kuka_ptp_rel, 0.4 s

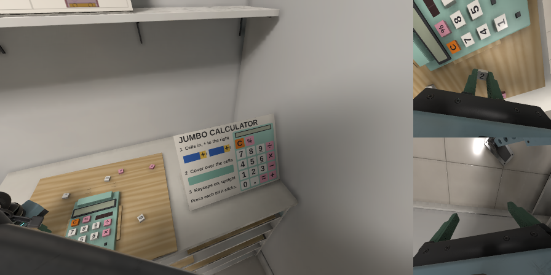R joints -3 28 -50 53 -163 22 -102, 40 -338 445, 1 0 -100, 62 79 0, 110. L joints -46 56 41 113 -114 79 -98, 190 567 860, 1 0 -100, -99 14 -1, 21. Torso joints 504. Base. Head 12 41. Camera 113 18 1438, 74 16 -66, 21 -98 0

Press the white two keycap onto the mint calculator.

L: PTP_REL {A1 5.42, A2 -5.42, A3 -3.35, A4 6.75, A5 -5.69, A6 5.79, A7 39.81}
L: GRIP(0.4)
